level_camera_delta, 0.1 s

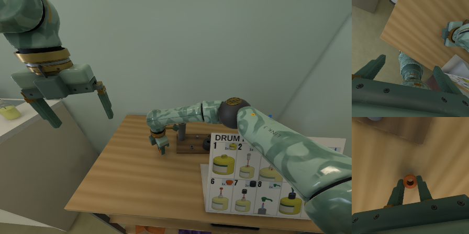R -76 510 379, 2 100 0, 51 -1 -86, 29. L -234 184 235, 0 100 0, 96 0 29, 110. Base. Camera 546, 0 61 79, 100 0 0

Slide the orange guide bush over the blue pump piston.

R516470502500495500492 L500500500 B500500500
